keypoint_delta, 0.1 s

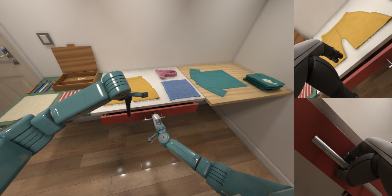R 48 620 461, -13 71 69, -14 -71 69, 0, tips 14 49 121, 22 52 124, 4 46 121. L -97 364 349, 0 100 0, 21 0 -98, 96, tips 15 12 123, 21 -106 124, 4 -106 125. Base. Head -12 42. Camera 635, 0 67 74, 100 0 0

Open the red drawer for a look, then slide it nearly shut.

R498487504500500500500500500t501493501i500505499m499514503 L500500500 B500500500
